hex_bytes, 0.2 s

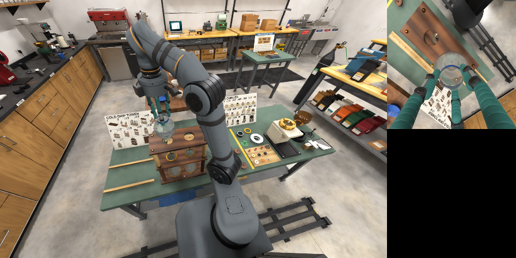R -141 393 438, 0 100 1, 22 1 -97, 53. Base. Camera 952, 0 73 68, 100 0 0

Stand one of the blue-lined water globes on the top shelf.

7FD807829800800800A26800800800
